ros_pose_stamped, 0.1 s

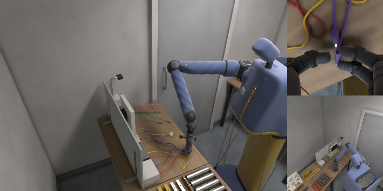R 551 54 22, 0 6 -100, -31 -95 -6, 13, tips 0 -19 159, 15 17 160, -15 16 159. Base. Camera 974 1208 1389, -4 -83 -56, -100 7 -3
pose: {position: {x: 0.5512, y: 0.0538, z: 0.0216}, orientation: {x: -0.987, y: 0.158, z: 0.006, w: 0.029}}
gripper: {position: 0.0131}
thumb: {thumb_x: 0.0000, thumb_y: -0.0194, thumb_z: 0.1585}
index: {index_x: 0.0152, index_y: 0.0169, index_z: 0.1600}
middle: {middle_x: -0.0152, middle_y: 0.0155, middle_z: 0.1588}
base: {forward: 0.0000, left: 0.0000, turn_left: 0.000}

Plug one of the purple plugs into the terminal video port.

pose: {position: {x: 0.5504, y: 0.0517, z: 0.0156}, orientation: {x: -0.987, y: 0.158, z: 0.004, w: 0.032}}
gripper: {position: 0.0116}
thumb: {thumb_x: 0.0000, thumb_y: -0.0194, thumb_z: 0.1575}
index: {index_x: 0.0152, index_y: 0.0159, index_z: 0.1600}
middle: {middle_x: -0.0152, middle_y: 0.0165, middle_z: 0.1598}
base: {forward: 0.0001, left: 0.0000, turn_left: 0.000}
